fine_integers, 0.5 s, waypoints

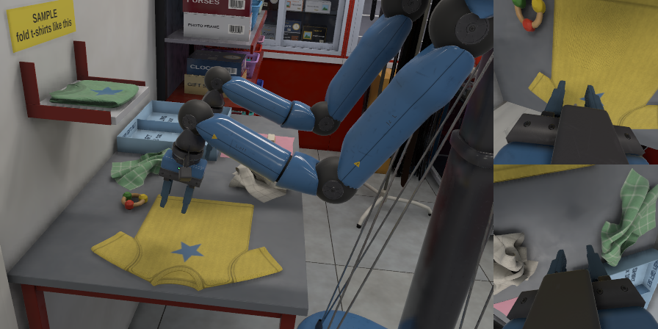R 592 -181 908, 21 0 -98, 98 0 21, 41. L 592 128 907, 21 0 -98, -98 0 -21, 40. Base. Camera 380 995 1443, 5 -90 -43, -99 -9 7
59192,-18086,90764,21100,21082,2226,4104,59181,12842,90681,-21081,21144,-2236,3993,0,0,0

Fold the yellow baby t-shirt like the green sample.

59116,-18130,90828,21106,21080,2241,4104,59151,12712,90728,-21159,21128,-2300,3993,770,11736,-36
